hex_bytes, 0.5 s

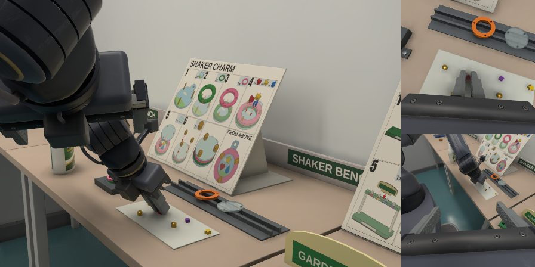R -126 105 467, -11 51 85, 98 -8 17, 110. L -79 351 849, 37 81 46, 77 0 -63, 9. Camera 370, 0 23 97, 100 -1 0

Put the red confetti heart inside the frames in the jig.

80080080080080080000085A8117A76397FDA78EFF
